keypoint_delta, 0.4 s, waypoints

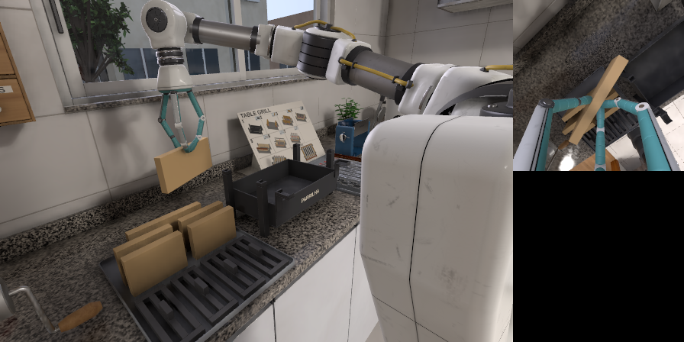R -195 178 664, 1 100 0, 91 0 -41, 12, tips 0 -20 198, 5 8 196, -4 8 196. Base. Camera 421, -2 35 94, 100 7 0

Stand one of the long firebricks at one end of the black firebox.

R642477586514500486494499516t500520493i488487493m512486493 B500500500
